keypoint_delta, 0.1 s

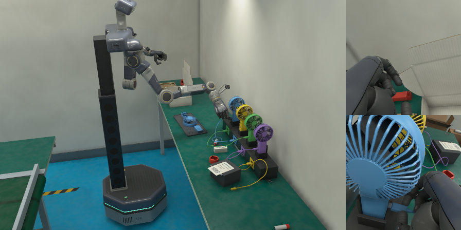R 323 930 1867, 43 90 -5, 6 -8 -99, 2, tips 17 34 106, 18 58 108, 6 45 63, -10 43 56, -22 41 51. L -104 746 2559, 46 89 -7, -77 36 -52, 17, tips 17 -25 106, 17 -70 108, 6 -44 74, -10 -41 66, -21 -39 60. Base. Camera 1051, -2 43 90, 100 4 0

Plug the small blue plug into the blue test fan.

R501501500500499496500500505t501506498i501494497m500500500r500500500l500500500 L500500500503498503496502498t500500500i500500500m500500500r500500499l500500500 B500500500
